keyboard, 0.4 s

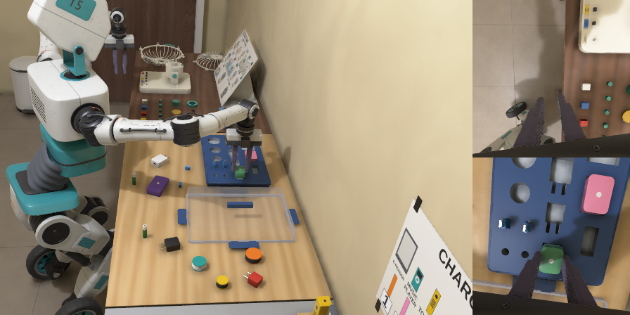R 117 1034 1509, 0 100 0, 99 0 13, 39. L -449 930 2081, 0 100 1, 96 0 28, 26. Base. Camera 1091, 5 55 84, 100 -10 0

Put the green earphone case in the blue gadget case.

R> f9 x11
